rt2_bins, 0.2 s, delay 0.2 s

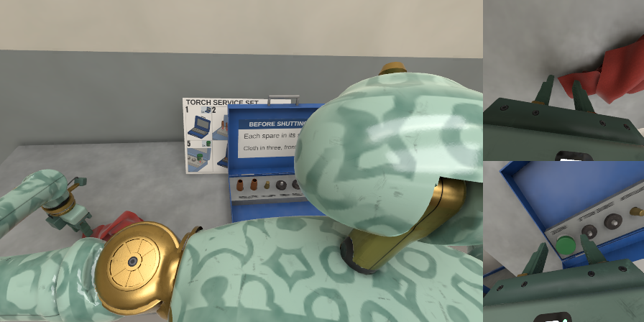R 537 -125 130, 1 -1 -100, 2 100 -1, 63. L 273 619 27, -1 -2 -100, -24 -97 2, 36. Base. Camera -31 118 688, 73 5 -69, 12 -99 5

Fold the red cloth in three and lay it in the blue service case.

0 128 128 128 128 128 128 108 128 128 126 129 129 128 171 128 128 128
